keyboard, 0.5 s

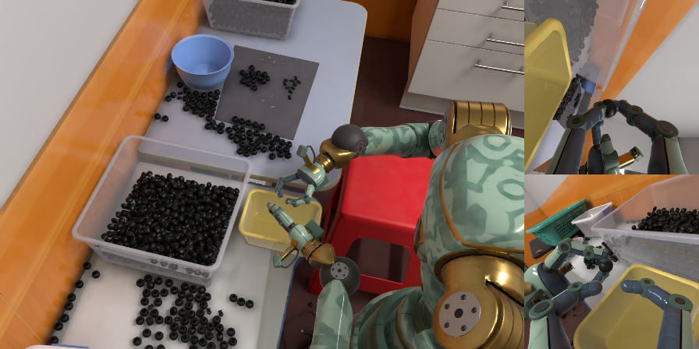R 57 754 525, -74 26 -62, -54 33 78, 14, tips 0 -13 84, 0 12 84. L 39 753 507, -64 0 77, -19 -97 -17, 0, tips 0 9 93, 0 4 93. Camera 1604, 2 79 61, 100 -3 0

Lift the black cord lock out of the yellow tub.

L> thumb 0 3 5 index 0 -23 12
